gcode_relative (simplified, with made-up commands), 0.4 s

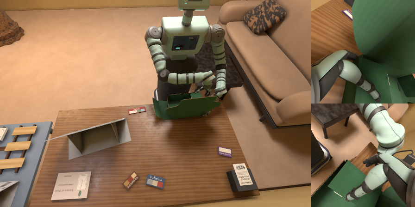R 406 106 890, -2 -41 -91, 3 91 -41, 81, tips 13 -10 103, 18 89 104, 3 89 105. L 503 100 828, 5 -96 -29, -84 -20 50, 81, tips 12 16 99, 18 -89 104, 3 -90 105. Base. Camera 1025 -322 1769, -54 7 -84, 10 99 2

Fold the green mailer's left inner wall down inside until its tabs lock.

T1 G91 G1 X-0.7 Y-4.5 Z-47.8 A-9.0 B0.5 C0.8 S80.6
T2 G91 G1 X0.0 Y0.3 Z-0.1
